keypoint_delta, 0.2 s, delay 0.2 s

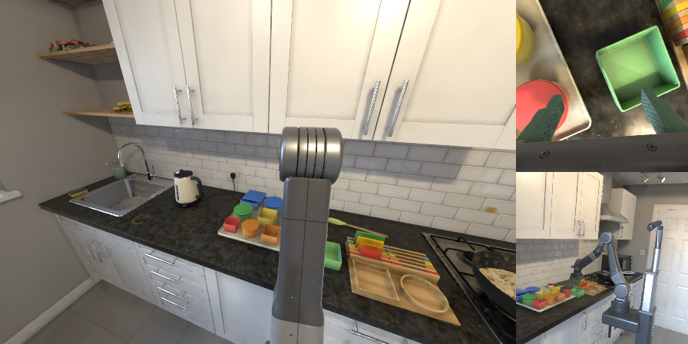R 246 564 585, 26 94 21, 79 -8 -61, 87. Base. Camera 691, 0 40 92, 100 0 0

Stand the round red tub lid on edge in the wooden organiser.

R421502498560475537527479502
